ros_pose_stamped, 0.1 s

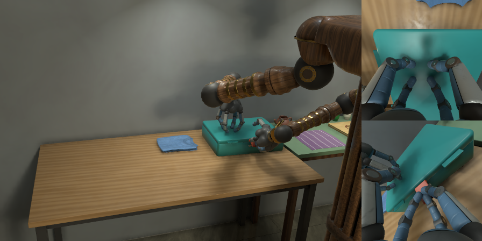R 604 118 106, 87 -5 -50, -50 3 -87, 82, tips 0 -85 179, 10 0 179, 0 16 179, -10 0 179. L 771 202 115, 0 0 -100, 74 67 0, 50, tips 0 34 179, 35 0 178, 0 -35 179, -34 0 179. Base. Camera -895 1008 872, 89 -28 -37, -29 -96 3
right_pose: {position: {x: 0.6042, y: 0.1178, z: 0.1063}, orientation: {x: -0.595, y: 0.629, z: -0.364, w: 0.344}}
right_gripper: {position: 0.0816}
right_thumb: {thumb_x: 0.0000, thumb_y: -0.0847, thumb_z: 0.1788}
right_index: {index_x: 0.0099, index_y: -0.0001, index_z: 0.1789}
right_middle: {middle_x: 0.0000, middle_y: 0.0165, middle_z: 0.1785}
right_ring: {ring_x: -0.0096, ring_y: 0.0001, ring_z: 0.1787}
left_pose: {position: {x: 0.7712, y: 0.2020, z: 0.1152}, orientation: {x: 0.406, y: 0.914, z: -0.001, w: 0.001}}
left_gripper: {position: 0.0498}
left_thumb: {thumb_x: 0.0000, thumb_y: 0.0342, thumb_z: 0.1786}
left_index: {index_x: 0.0349, index_y: -0.0003, index_z: 0.1785}
left_middle: {middle_x: 0.0002, middle_y: -0.0352, middle_z: 0.1786}
left_ring: {ring_x: -0.0344, ring_y: -0.0001, ring_z: 0.1785}
base: {forward: 0.0000, left: 0.0000, turn_left: 0.000}

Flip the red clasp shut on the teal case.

right_pose: {position: {x: 0.6028, y: 0.1182, z: 0.0995}, orientation: {x: -0.595, y: 0.629, z: -0.364, w: 0.343}}
right_gripper: {position: 0.0844}
right_thumb: {thumb_x: 0.0000, thumb_y: -0.0843, thumb_z: 0.1787}
right_index: {index_x: 0.0098, index_y: -0.0001, index_z: 0.1789}
right_middle: {middle_x: 0.0000, middle_y: 0.0195, middle_z: 0.1795}
right_ring: {ring_x: -0.0090, ring_y: 0.0001, ring_z: 0.1783}
left_pose: {position: {x: 0.7704, y: 0.2020, z: 0.1072}, orientation: {x: 0.406, y: 0.914, z: -0.001, w: -0.001}}
left_gripper: {position: 0.0504}
left_thumb: {thumb_x: 0.0000, thumb_y: 0.0345, thumb_z: 0.1804}
left_index: {index_x: 0.0339, index_y: 0.0007, index_z: 0.1805}
left_middle: {middle_x: 0.0000, middle_y: -0.0350, middle_z: 0.1792}
left_ring: {ring_x: -0.0353, ring_y: 0.0000, ring_z: 0.1794}
